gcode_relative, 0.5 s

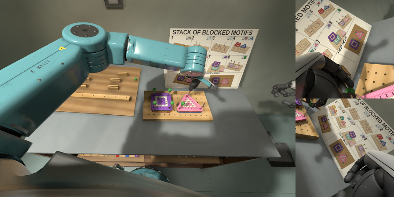R 556 -452 121, 8 9 -99, 71 69 12, 9, tips 18 30 107, 18 64 107, 7 43 74. L 546 -99 116, 0 0 -100, -92 40 0, 8, tips 16 -34 124, 24 -58 125, 7 -57 125. Base. Head 14 55. Camera 158 17 521, 56 14 -82, 24 -97 0

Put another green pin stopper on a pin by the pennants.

T1 G91 G1 X0.0 Y0.0 Z0.0 A0.0 B0.0 C0.0 S9.5
T2 G91 G1 X-0.6 Y-0.2 Z-10.8 A0.0 B0.0 C0.0 S0.0
